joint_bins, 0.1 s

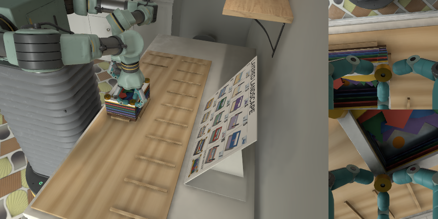R joints 107 24 -113 103 -102 85 -163, 481 -96 917, 0 0 -100, 84 54 0, 31, tips 0 -23 132, 20 12 133, -20 12 133. L joints 82 23 -79 123 -137 126 169, 378 58 918, 0 0 -100, -42 91 0, 31, tips 0 23 132, 20 -12 133, -20 -12 133. Torso joints 324. Base. Camera 770 -735 1499, -19 73 -66, 96 28 3

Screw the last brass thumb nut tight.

128 128 128 128 128 128 128 37 128 130 128 126 127 128 130 127 128 128 128 128 128 128 128 128 39 128 126 128 126 129 128 130 129 128 128 128 128 128
